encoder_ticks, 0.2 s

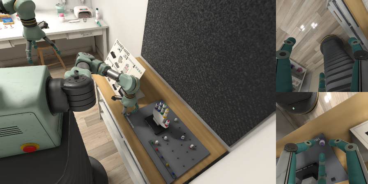R joints 73 -3 111 133 84 105 57, 218 -446 56, 0 0 -100, 72 -69 0, 42, tips 0 -29 146, 25 14 146, -26 15 147. L joints 111 10 -96 87 -104 108 -48, 482 -13 337, 0 0 -100, 0 -100 0, 142, tips 0 82 147, 71 -41 147, -71 -41 147. Torso joints 399. Base. Camera -326 -276 820, 65 -26 -71, -27 -96 11
2876,2020,3311,3558,3009,3244,2691,42,0,-29,146,25,14,146,-26,15,147,3312,2161,952,3042,869,3272,1498,142,0,82,147,71,-41,147,-71,-41,147,399,0,0,2048

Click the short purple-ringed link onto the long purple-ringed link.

2851,2013,3320,3538,3032,3244,2705,26,0,-18,146,15,8,146,-15,9,147,3312,2161,952,3042,869,3272,1498,142,0,82,147,71,-41,147,-71,-41,147,399,0,0,2048
